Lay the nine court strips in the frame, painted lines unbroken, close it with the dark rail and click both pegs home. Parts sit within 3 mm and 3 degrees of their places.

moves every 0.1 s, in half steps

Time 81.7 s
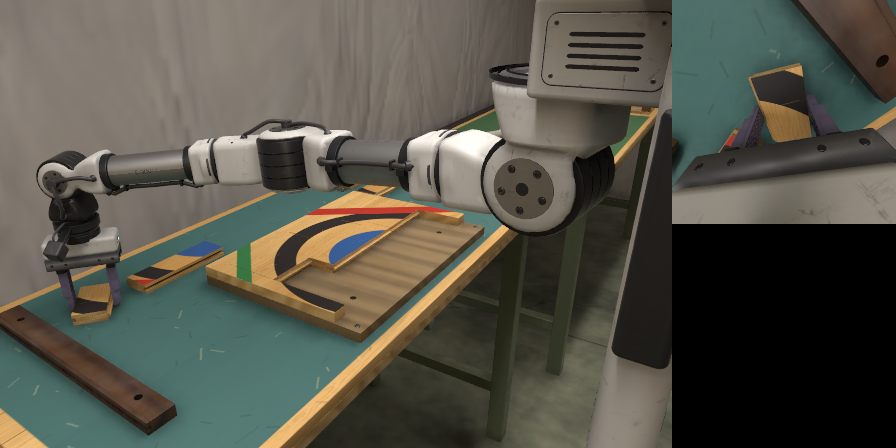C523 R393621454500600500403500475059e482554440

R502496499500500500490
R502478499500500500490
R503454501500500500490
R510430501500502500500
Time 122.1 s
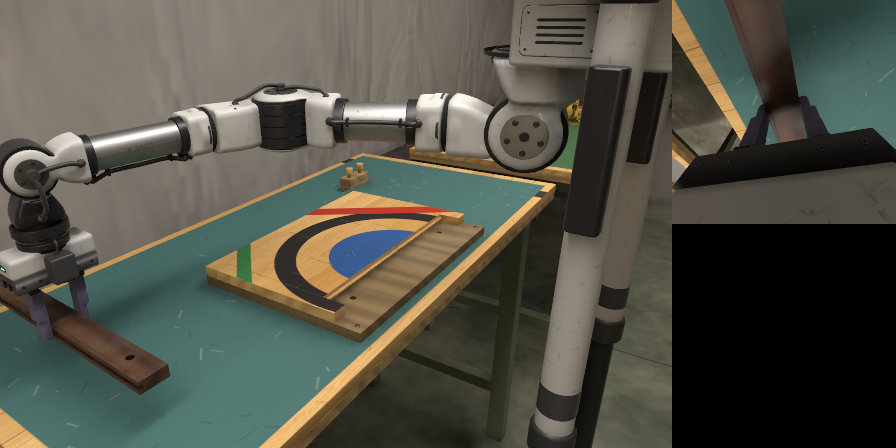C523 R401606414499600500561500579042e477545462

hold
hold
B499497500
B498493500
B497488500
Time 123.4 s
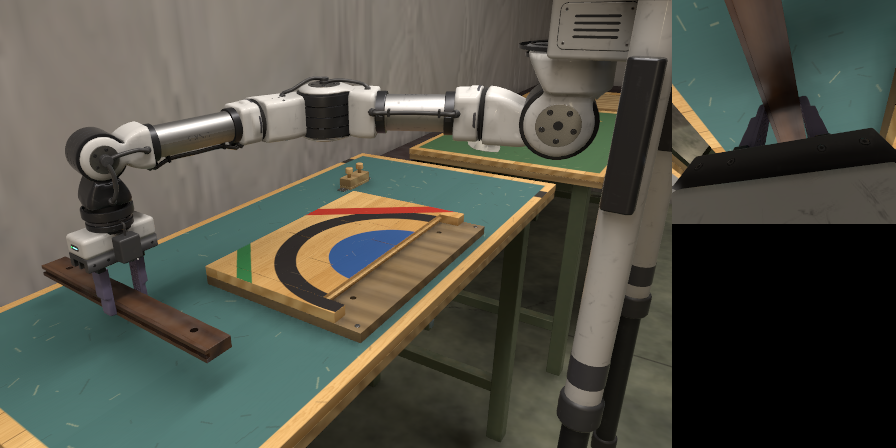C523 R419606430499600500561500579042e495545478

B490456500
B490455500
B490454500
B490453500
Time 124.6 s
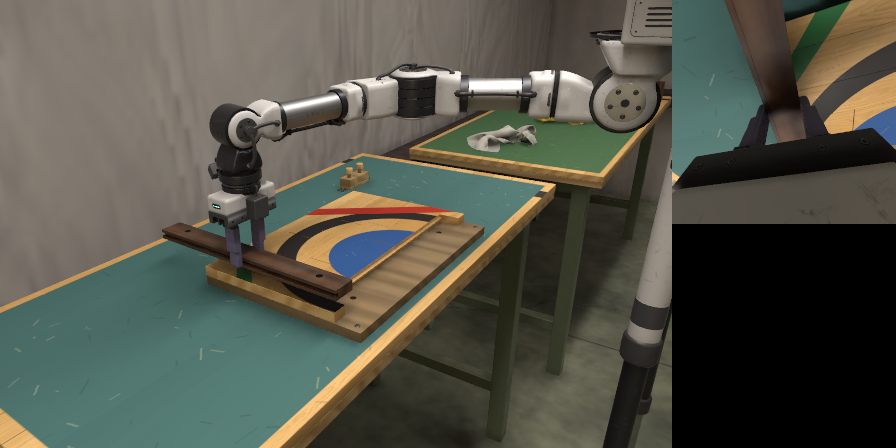C523 R459606465499600500561500579042e535545513

B493472500
B495477500
B496481500
B497486500
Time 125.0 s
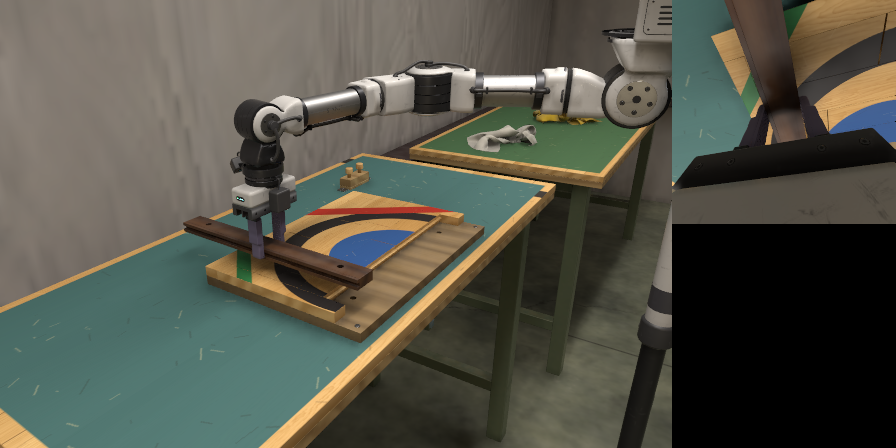C523 R467606472499600500561501579042e543545520

B498491500
hold
hold
hold
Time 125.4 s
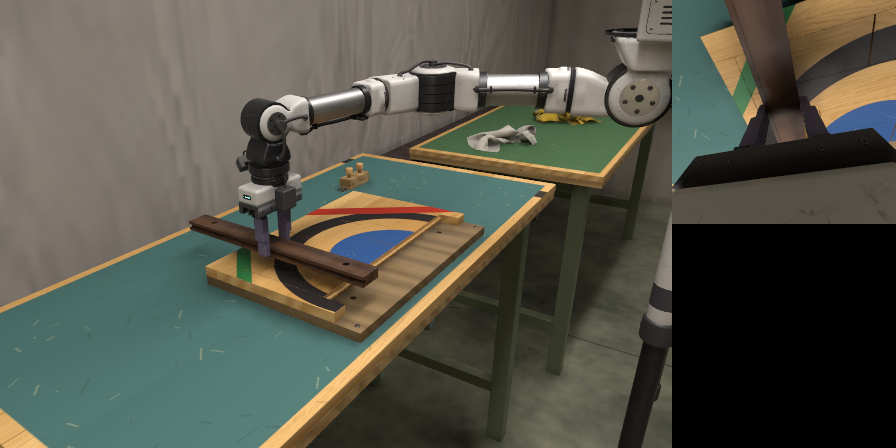C523 R469606473499600500561500579042e545545522

R520500501500512500500
R544498502500528500500
R574498504500548500500
R595500502500562500500
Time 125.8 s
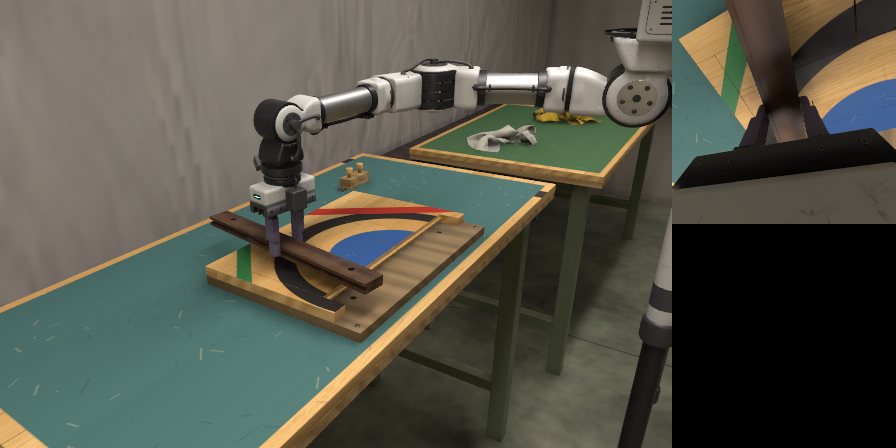C523 R476606474499600501574501567042e547544529

R610500504499572498500
R615500504497576499500
R618500504497578499500
R619502503499576498500
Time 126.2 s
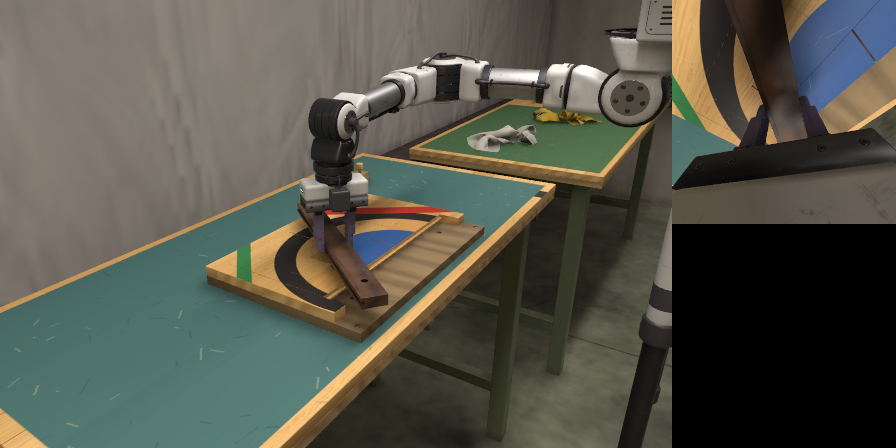C523 R499606474498600500598501521042e555543545

R618502501499576498500
R616500502499576498500
R615500504499576498500
R608502503499570498500e530504538
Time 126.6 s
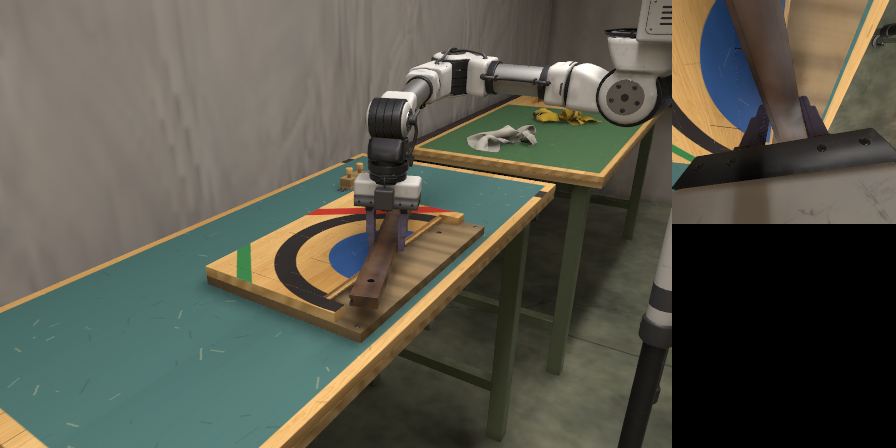C523 R522607475499600500595501468042e562542555

R582510501499554498500
R555514500499536498500
R526512500
R510504501502506499500
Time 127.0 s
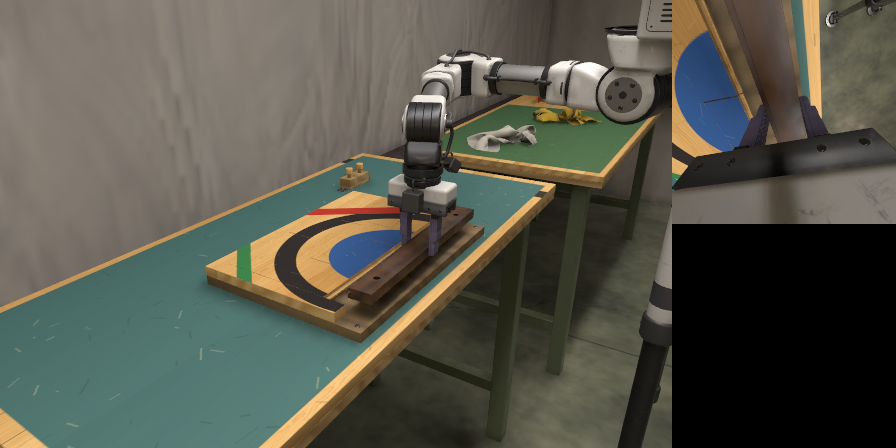C523 R535609475500600500582500443042e565544559

hold
R500498500500500500500
hold
R499508498
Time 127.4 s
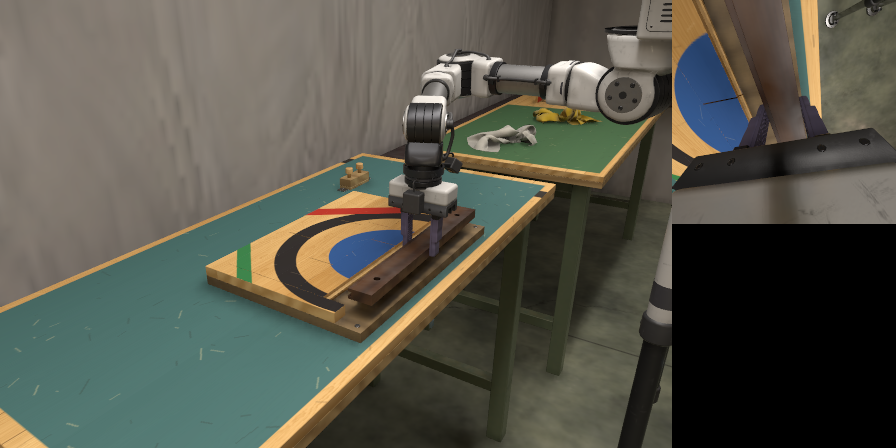C523 R535609475500600500582500443042e565543559

R497522495
R497532495501500497500
R500530500
R502522503500500500500
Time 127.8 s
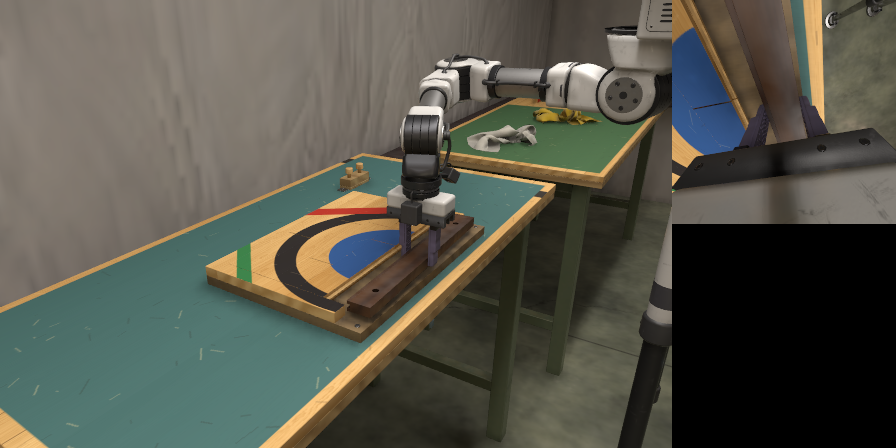C523 R534615475501600501582499443042e564546558

R499510506
R494504509500502500500
R488500510500504500500
R483500511500504500500
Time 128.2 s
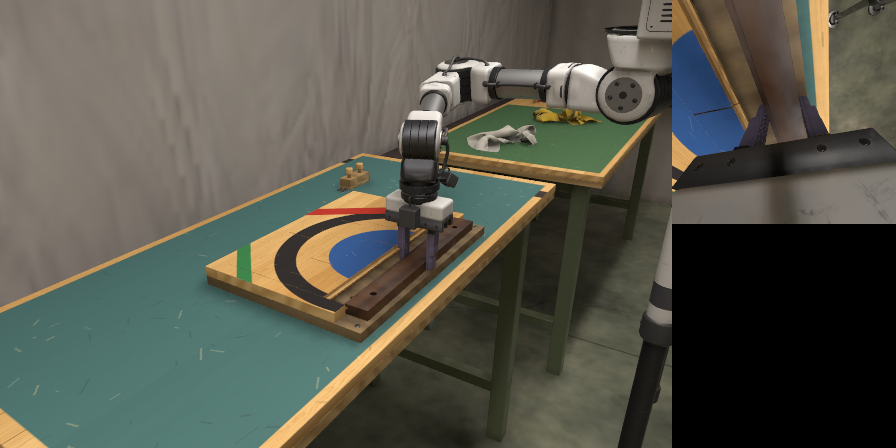C523 R533616476501600501581500442042e565547559

R481500510
R485500510
R492500505
hold
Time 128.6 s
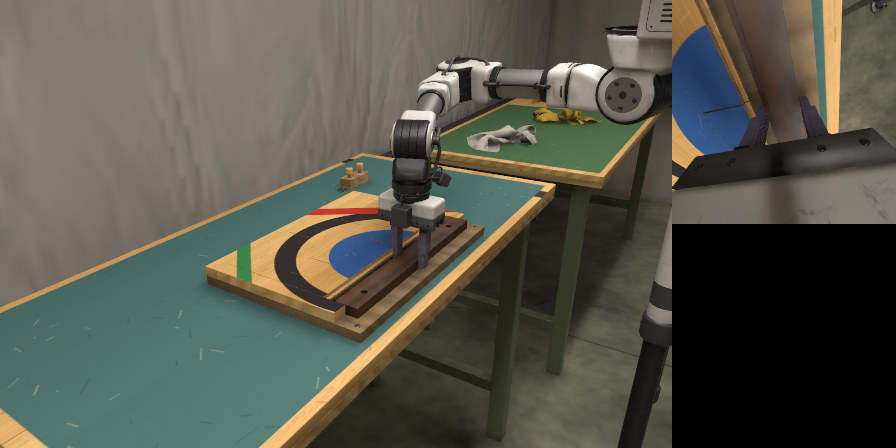C523 R530616478501600501581500441043e565547559

hold
hold
R500500500500500500510
R500500500500500500509
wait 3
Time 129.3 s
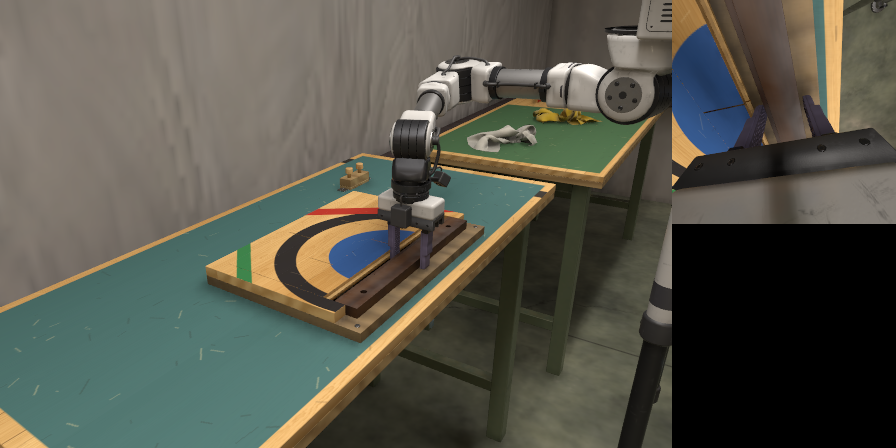C523 R530616478501600501581500441051e565547559

hold
R500498500502500503500
R500496500504500507500
R502492499509500513500
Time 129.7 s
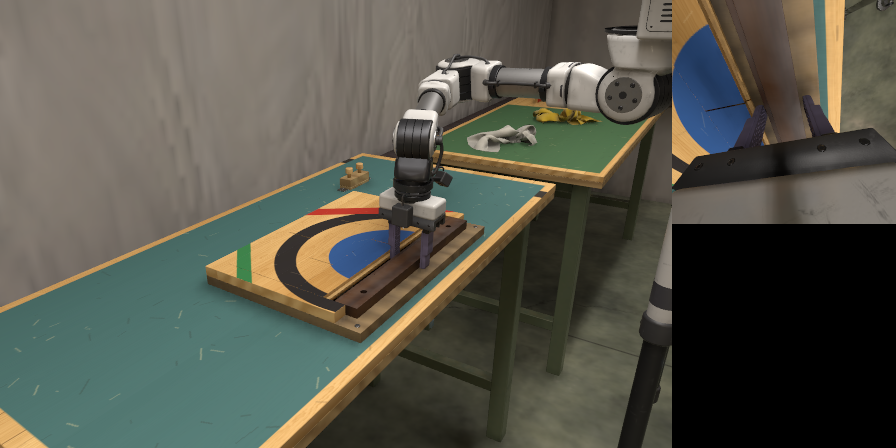C523 R530616478498600503581504441051e565546559

R502488499514500522500
R502486499518500527500
R500486500516500525500
R497490502512500518500
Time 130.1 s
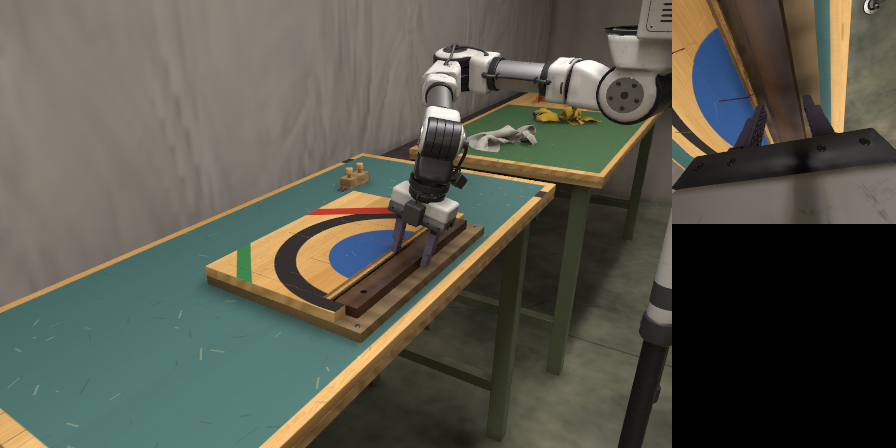C523 R530613478481597514578524443051e563540556

R490494507507500510500
R483498514505500504500
R478500517
R476500518
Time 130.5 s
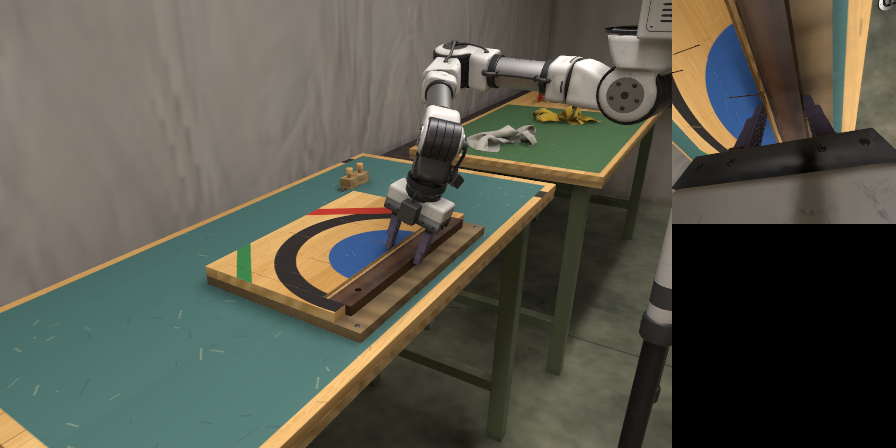C523 R527613481478596517578527443052e562538556

R481500515
R488500510
R493500504
hold
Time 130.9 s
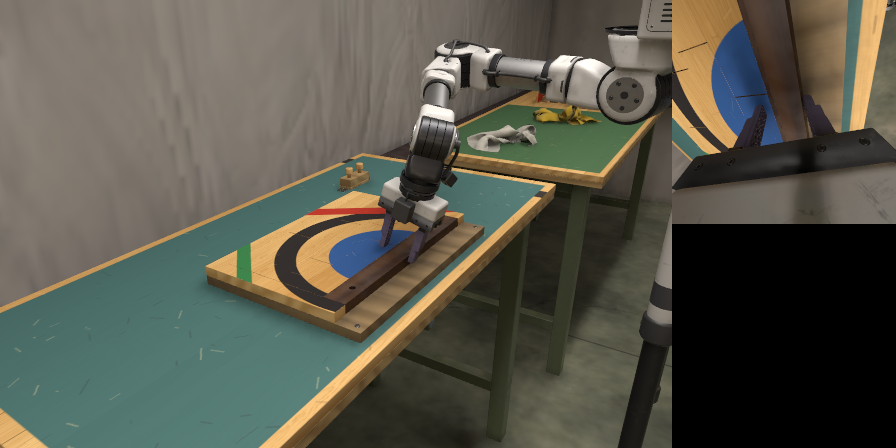C523 R525613482479596516578527443053e563538557

hold
R504492495497500499484
R513482491495500496500
R516460495487500484500
R510442508484500475500e527500530
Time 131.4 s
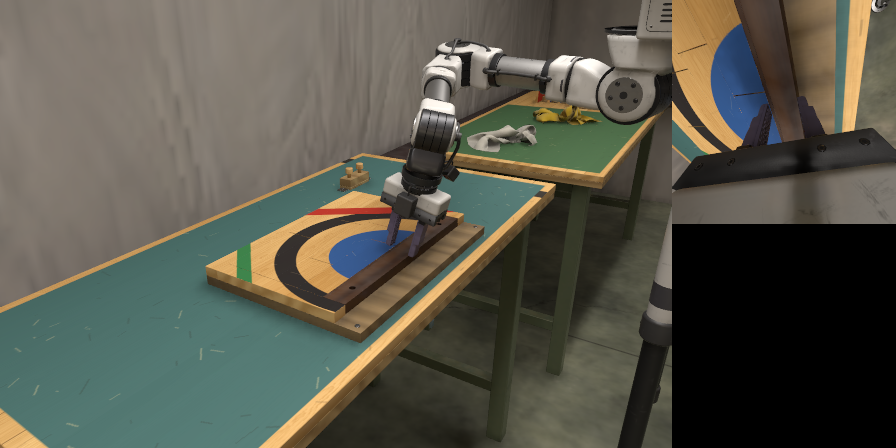C523 R527609481483598512579521443037e564537558

R500448540486500478500e542500542
R495472575490500485500
R488488606
R485496622497500495500
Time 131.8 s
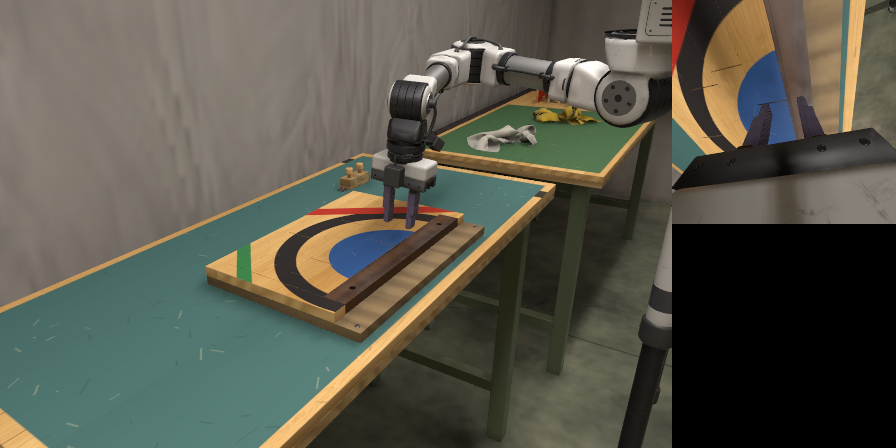C523 R526602494494600504581507441037e575538569

R485500630
R483502631499500498500
R483502631499502498500
R483502631
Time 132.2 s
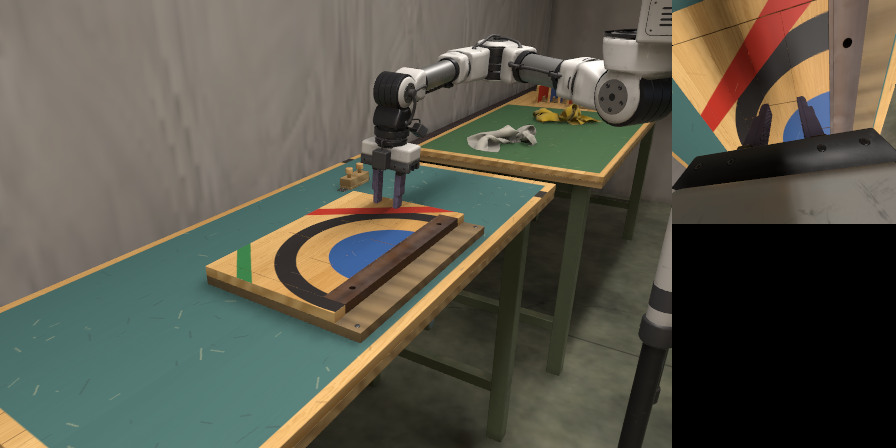C523 R523602520496600503581505441037e591538579

R483502631499500498500
R483500631
R483500631499500498500
R485500630
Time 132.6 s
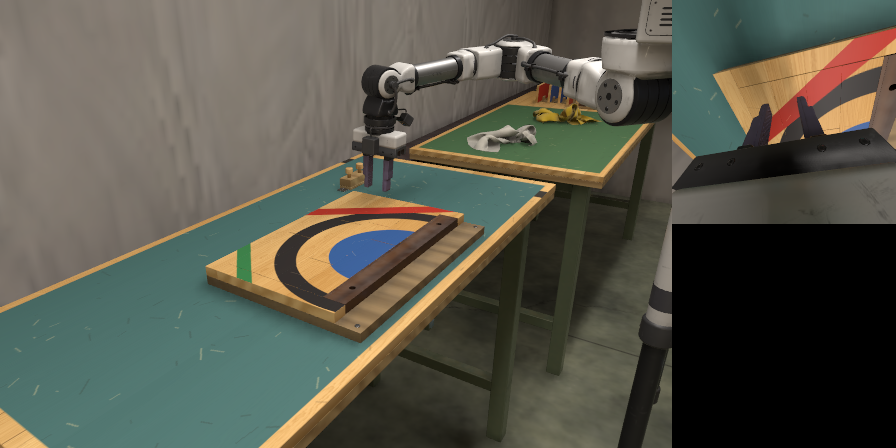C523 R519602547497600502581504441037e603539584

R485502630501500497500
R483500631501500497500
R483500631
R483500631499502498500
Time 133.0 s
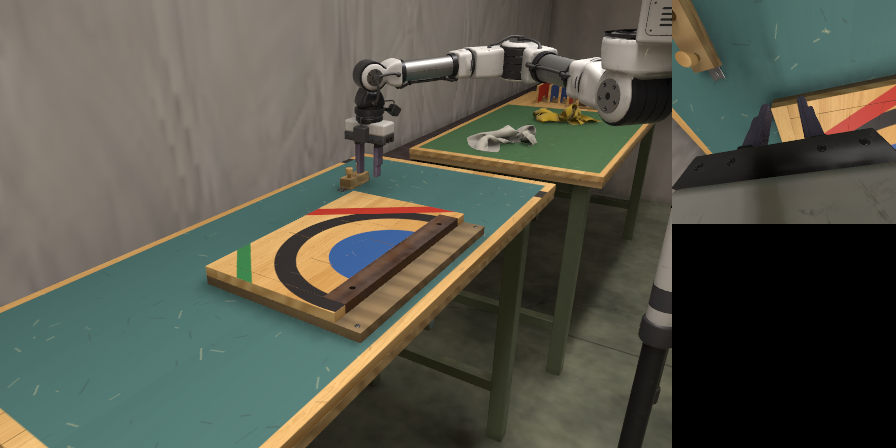C523 R516602573498600501581502441037e606540585

R485502630
R484502628499500498500
R484500625
R483500616
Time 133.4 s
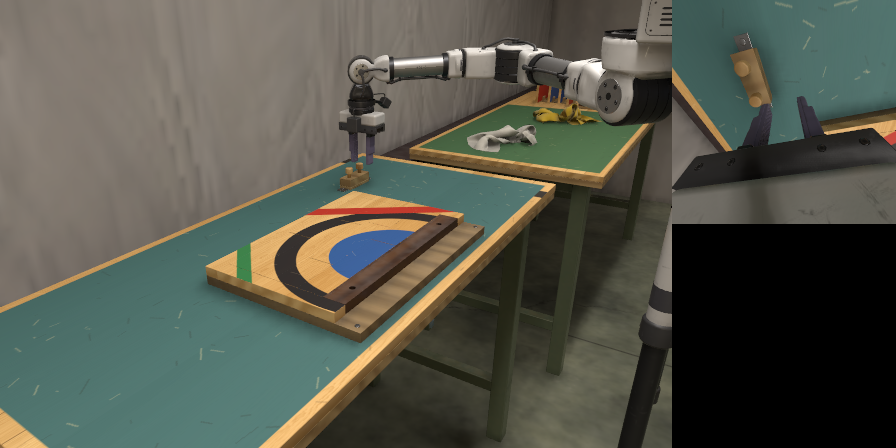C523 R513602599500600499580500441037e602541584

R487500593502500499500
R490500562
R494500530
hold
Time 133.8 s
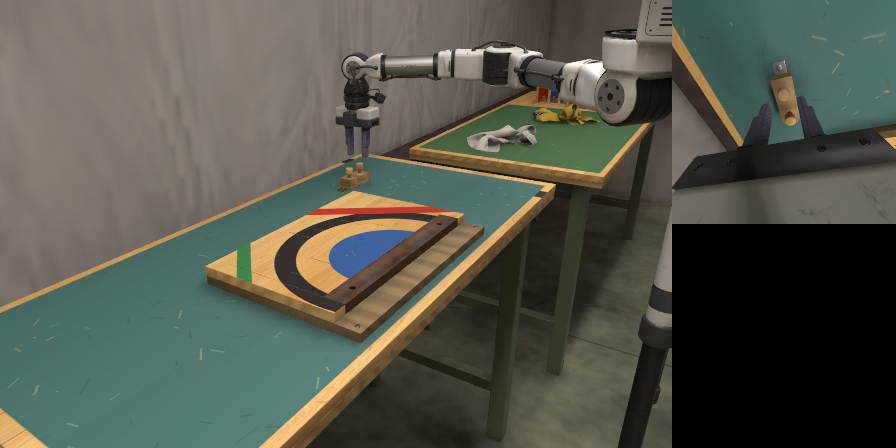C523 R512602613500600499580499441037e596542581

hold
hold
R501510502
R504522502
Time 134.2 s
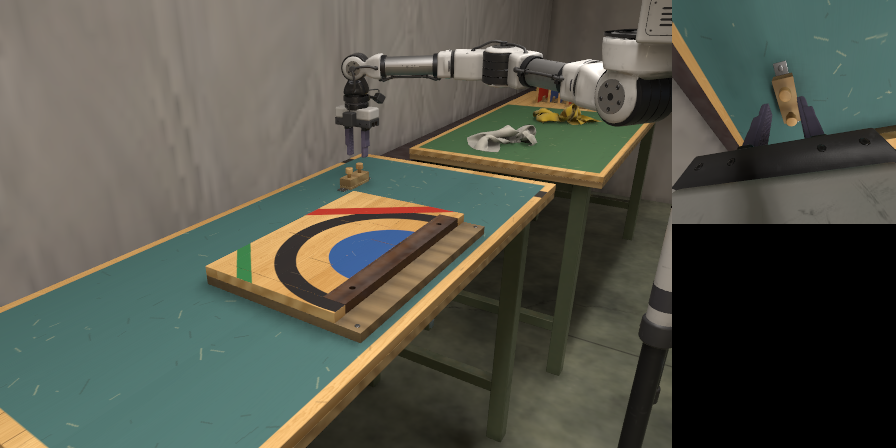C523 R512603613500600500580500441037e596542581

R506532501
R503532501
R503528501
R500522500
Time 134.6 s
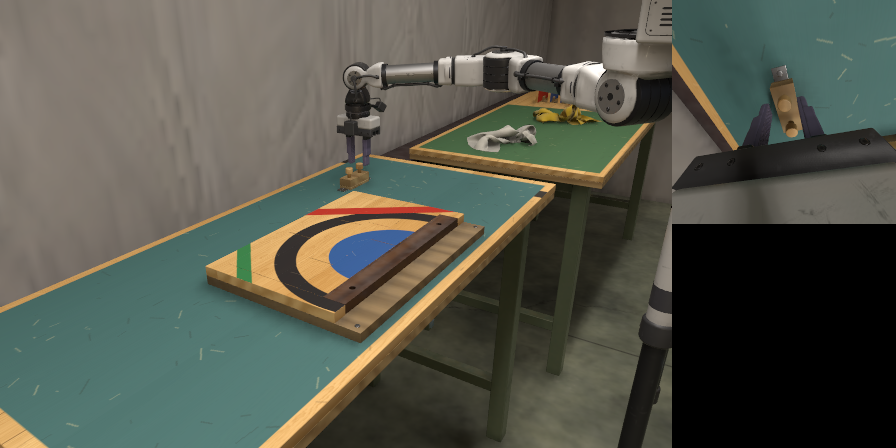C523 R512609614500600500580500441037e596545582

R500514500
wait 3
R500500500500500500464
hold
hold
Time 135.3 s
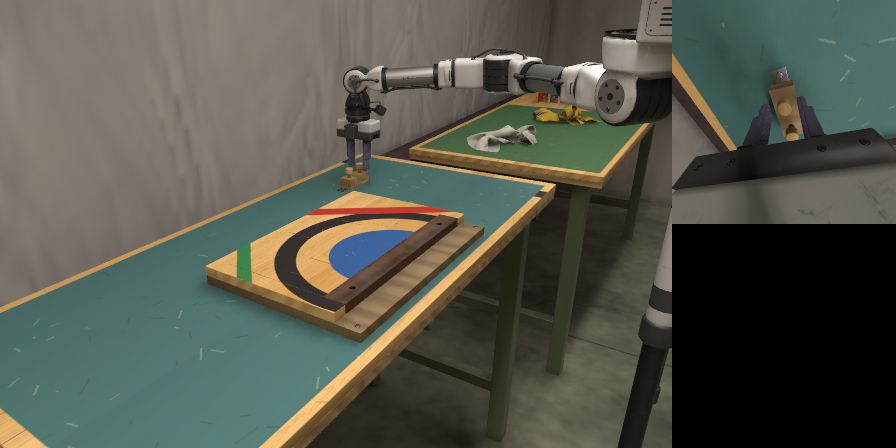C523 R512611614500600500580500441037e596546582

hold
hold
hold
hold
hold
